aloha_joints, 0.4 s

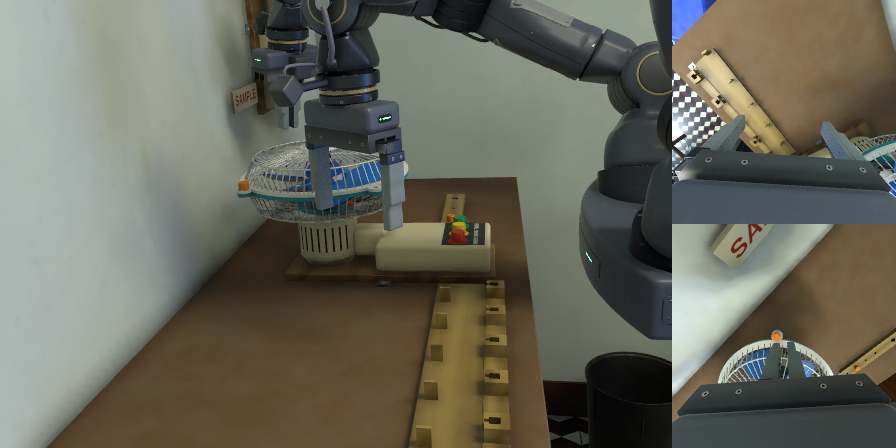R joints -4 63 50 41 -67 96 -110, 648 -85 219, 11 -8 -99, -63 -78 -1, 9. L joints 20 21 21 95 -30 68 -117, 462 290 182, 0 0 -100, 78 -63 0, 110. Torso joints 469. Base. Camera 311 1009 407, 23 -92 -31, -97 -21 -8
[0.346, 0.372, 0.367, 1.650, -0.521, 1.191, -2.047, 1.00, -0.067, 1.099, 0.868, 0.710, -1.168, 1.674, -1.911, 0.08, 0.469, 0.000, 0.000, 0.000]

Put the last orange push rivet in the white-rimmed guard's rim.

[0.346, 0.372, 0.367, 1.648, -0.521, 1.194, -2.048, 1.00, 0.087, 0.887, 0.984, 1.075, -1.045, 1.706, -1.747, 0.25, 0.468, 0.000, 0.000, 0.000]
